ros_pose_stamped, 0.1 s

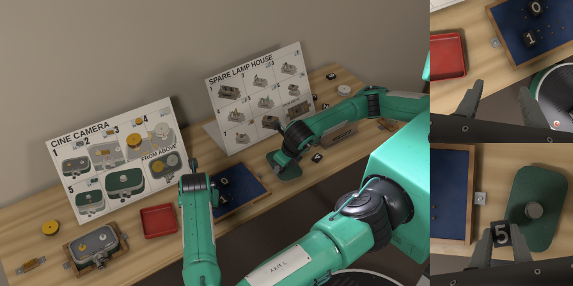R 487 50 70, 27 2 -96, 9 -100 1, 25. L 493 394 149, 26 -25 -93, -69 -72 1, 52. Base. Camera -171 884 1298, 53 -44 -73, -65 -76 -2
right_pose: {position: {x: 0.4873, y: 0.0505, z: 0.0698}, orientation: {x: -0.990, y: -0.045, z: -0.136, w: 0.003}}
right_gripper: {position: 0.0254}
left_pose: {position: {x: 0.4931, y: 0.3936, z: 0.1493}, orientation: {x: 0.912, y: -0.367, z: 0.168, w: 0.071}}
left_gripper: {position: 0.0515}
base: {forward: 0.0000, left: 0.0000, turn_left: 0.000}

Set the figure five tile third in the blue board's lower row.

right_pose: {position: {x: 0.5016, y: 0.1014, z: 0.0676}, orientation: {x: -0.991, y: -0.004, z: -0.135, w: 0.002}}
right_gripper: {position: 0.0194}
left_pose: {position: {x: 0.4931, y: 0.3936, z: 0.1494}, orientation: {x: 0.912, y: -0.367, z: 0.169, w: 0.071}}
base: {forward: -0.0001, left: -0.0002, turn_left: 0.000}
